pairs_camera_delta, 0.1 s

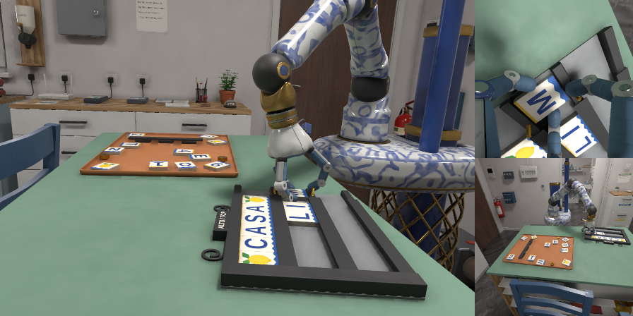R 129 75 753, 26 94 22, 42 10 -90, 44, tips 0 -33 134, 21 12 130, -28 17 133. Base. Camera 259, 4 -97 -24

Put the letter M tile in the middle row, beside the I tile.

position x=-1 y=-2 z=-1 rotation rx=-1.0 ry=+0.0 rz=+0.8 grip=+1 thumb thumb_x=+0 thumb_y=-2 thumb_z=+2 index index_x=+0 index_y=+0 index_z=+0 middle middle_x=-1 middle_y=+1 middle_z=+2 | base forward=+0 left=+0 turn_left=+0.0
